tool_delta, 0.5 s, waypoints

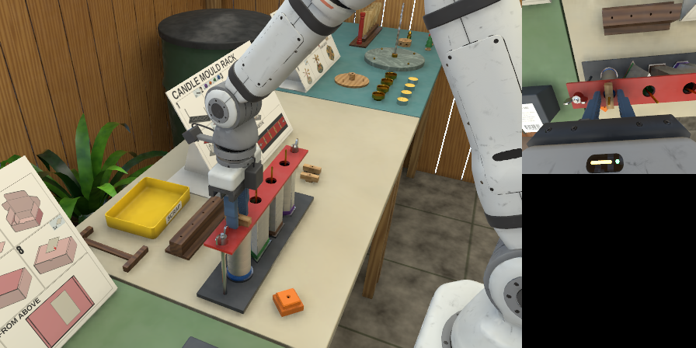R -39 528 664, 1 100 0, 41 0 91, 30. Base. Camera 686, 0 55 84, 100 -1 0

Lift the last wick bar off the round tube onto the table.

R500501502500500500470 B500500500
